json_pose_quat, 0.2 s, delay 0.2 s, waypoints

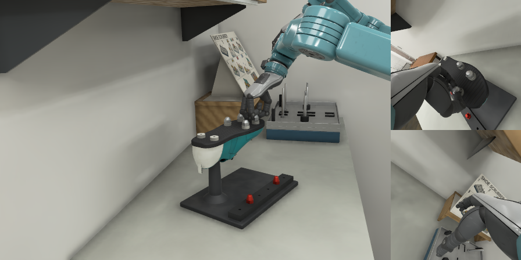R 532 -195 353, 0 0 -100, 100 0 0, 96, tips 15 -12 123, 21 106 124, 4 106 125. L 534 170 197, 1 0 -100, -43 -90 0, 6, tips 18 -31 105, 18 -61 107, 6 -43 71. Base. Camera 197 1125 470, 47 -84 -28, -88 -48 -5
{"right": {"position": [0.532, -0.195, 0.353], "rotation": [0.000, -0.707, -0.707, 0.000], "gripper": 0.096, "thumb": [0.015, -0.012, 0.123], "index": [0.021, 0.106, 0.124], "middle": [0.004, 0.106, 0.125]}, "left": {"position": [0.534, 0.170, 0.197], "rotation": [0.000, 0.975, -0.223, 0.003], "gripper": 0.006, "thumb": [0.018, -0.031, 0.105], "index": [0.018, -0.061, 0.107], "middle": [0.006, -0.043, 0.071]}, "base": [0.000, 0.000, 0.000]}

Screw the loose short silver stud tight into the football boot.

{"right": {"position": [0.532, -0.196, 0.353], "rotation": [0.001, -0.707, -0.707, 0.000]}, "left": {"position": [0.536, 0.170, 0.197], "rotation": [0.001, 0.935, -0.355, 0.001], "gripper": 0.000, "thumb": [0.018, -0.037, 0.104], "index": [0.019, -0.055, 0.105], "middle": [0.007, -0.043, 0.066]}, "base": [-0.001, 0.000, 0.000]}
